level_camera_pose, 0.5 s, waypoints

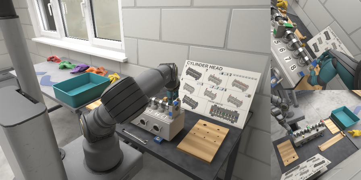R 145 444 754, 0 100 0, 50 0 87, 15, tips 14 20 91, 14 59 92, 5 37 63. Base. Camera 1433, -2 44 90, 100 5 0
R536611439500600500550500587015t500500500i500500500m500500500 B500500500

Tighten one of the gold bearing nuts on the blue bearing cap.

R536613438500600500549500587008t501505500i501495500
